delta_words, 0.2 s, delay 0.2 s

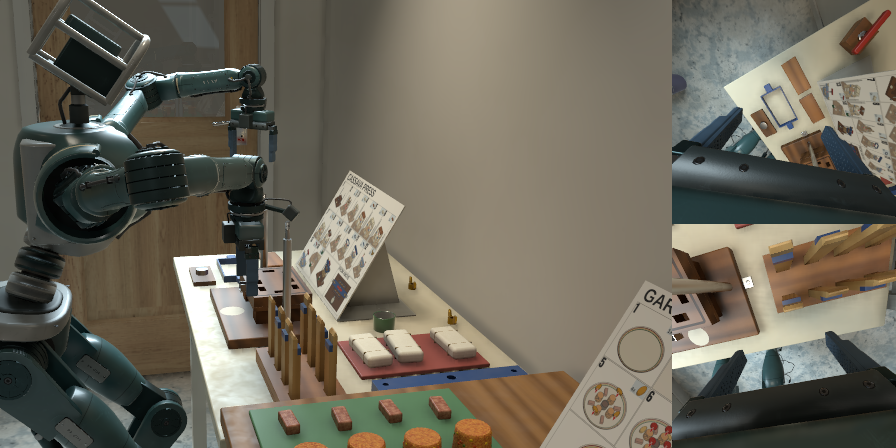R -157 481 1387, 0 100 0, 27 0 -96, 110. L -214 352 2033, 0 100 0, 91 0 -42, 110. Base. Camera 658, 1 26 97, 100 -3 0

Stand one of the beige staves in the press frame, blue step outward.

R left 1 up 1 tipaway 0 L left 1 B543474522
